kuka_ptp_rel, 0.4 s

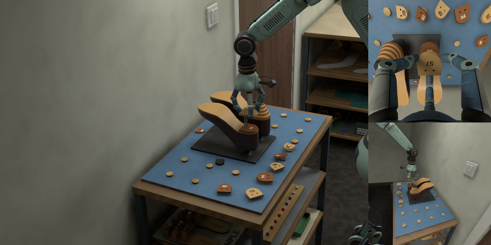R joints -17 23 104 -1 51 -42, 451 138 201, -3 0 -100, 50 87 -2, 51, tips 0 -34 146, 29 16 146, -29 17 146. Torso joints 309. Base. Camera -188 1582 1001, 47 -75 -47, -86 -50 -7

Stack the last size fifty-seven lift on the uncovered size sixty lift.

PTP_REL {A1 0.13, A2 -0.15, A3 1.02, A4 0.33, A5 -2.01, A6 0.11}
GRIP(36.4)
SET_index({index_x -1.0, index_y 1.2, index_z 0.5})
